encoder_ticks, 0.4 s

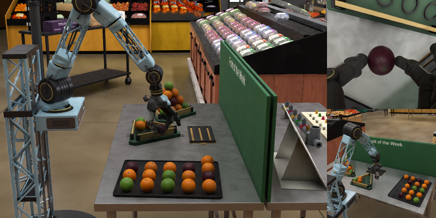R joints 37 23 25 124 -8 30 -45, 587 -118 97, 11 7 -99, 78 61 13, 48, tips 0 -37 176, 30 95 176, 0 34 178, -30 94 176. Torso joints 486. Base. Camera 487 -2325 845, 5 96 -28, 100 -5 -1
2466,2307,2330,3464,1958,2389,1531,48,0,-37,176,30,95,176,0,34,178,-30,94,176,486,0,0,2048

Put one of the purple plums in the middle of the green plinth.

2377,2246,2344,3565,2001,2314,1658,33,0,-32,175,30,95,176,0,25,176,-30,94,176,486,0,0,2048
